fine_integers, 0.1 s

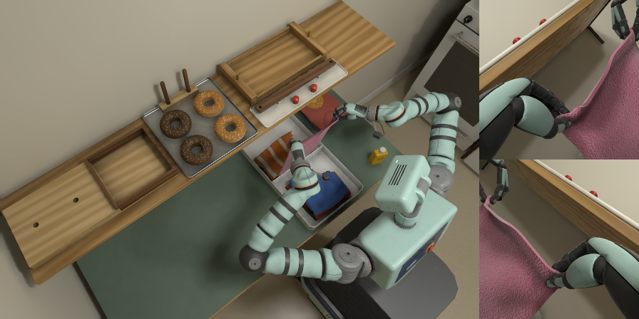R 508 -106 330, 44 33 -83, 76 36 54, 0, tips 12 33 106, 19 43 106, 5 43 107. L 508 105 331, 46 -31 -83, -75 37 -55, 1, tips 13 -33 103, 18 -46 105, 4 -47 105. Base. Camera 142 636 1473, 35 -27 -89, -62 -78 -1
50774,-10555,33046,14625,24103,7871,0,1248,3320,10604,1864,4341,10591,528,4267,10703,50846,10461,33086,-14551,23890,-7641,68,1268,-3317,10333,1758,-4623,10459,393,-4666,10469,0,0,0

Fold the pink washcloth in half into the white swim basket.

50841,-10488,33025,14641,24104,7858,0,1491,5977,9536,1580,2598,9809,421,3236,10114,50896,10581,33051,-14552,23898,-7634,45,1471,-4801,9733,1678,-3514,9980,406,-4170,10226,-3,41,0
